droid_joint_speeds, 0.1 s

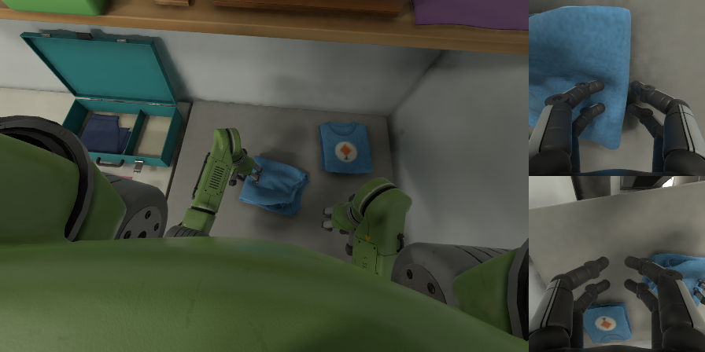R joints -7 -66 52 127 117 151 34, 214 -180 965, -1 0 -100, 0 100 0, 19, tips 18 -18 146, 18 18 147, -18 18 146, -18 -18 146. L joints -3 -30 40 84 153 117 49, 365 129 805, -2 -20 -98, 10 97 -20, 34, tips 18 25 147, 18 -25 146, -18 -25 147, -18 24 146. Torso joints 782. Base. Camera 84 11 1602, 35 7 -94, 20 -98 0

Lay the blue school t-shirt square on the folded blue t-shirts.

[0.00, 0.00, 0.00, 0.00, 0.00, 0.00, 0.00, 0.85, 0.000, 0.000, 0.000, 0.000, 0.000, 0.000, 0.000, 0.000, 0.000, 0.000, 0.000, 0.000, 0.00, 0.01, -0.02, -0.02, 0.02, -0.03, 0.01, 0.74, 0.000, 0.000, 0.000, 0.000, 0.000, 0.000, 0.000, 0.000, 0.000, 0.000, 0.000, 0.000, 0.000, 0.000, 0.000, 0.00]
